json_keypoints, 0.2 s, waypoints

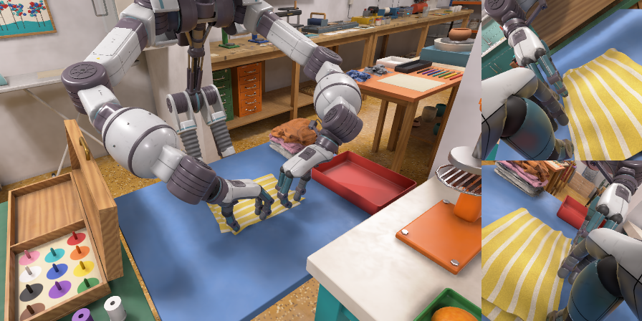R 783 -283 27, 0 16 -99, 5 99 16, 56, tips 21 19 153, 30 96 155, 6 96 154. L 800 -138 41, -1 -16 -99, 1 99 -16, 24, tips 22 -36 153, 29 -80 155, 6 -80 155. Base. Camera 1302 -621 585, -73 46 -51, 55 83 -5
{"right": {"points": [783.5, -301.6, 145.9, 781.6, -320.5, 21.4, 785.3, -245.1, 33.3], "thumb": [21.3, 19.4, 153.5], "index": [29.7, 96.4, 154.5], "middle": [5.8, 96.3, 154.2]}, "left": {"points": [801.4, -119.4, 159.9, 800.2, -116.4, 38.0, 799.9, -159.7, 44.8], "thumb": [21.6, -35.8, 153.3], "index": [29.4, -79.8, 154.8], "middle": [6.0, -80.2, 154.7]}, "base": [0.0, 0.0, 0.000]}

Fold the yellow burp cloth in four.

{"right": {"points": [783.8, -302.9, 142.6, 781.9, -322.1, 17.8, 785.6, -244.7, 30.5], "thumb": [20.6, 17.2, 153.7], "index": [30.0, 96.6, 154.5], "middle": [5.7, 96.7, 154.2]}, "left": {"points": [802.7, -118.4, 153.2, 802.4, -115.2, 31.2, 802.0, -158.8, 38.1], "thumb": [21.5, -35.5, 153.6], "index": [29.4, -80.1, 154.9], "middle": [6.1, -80.3, 154.8]}}
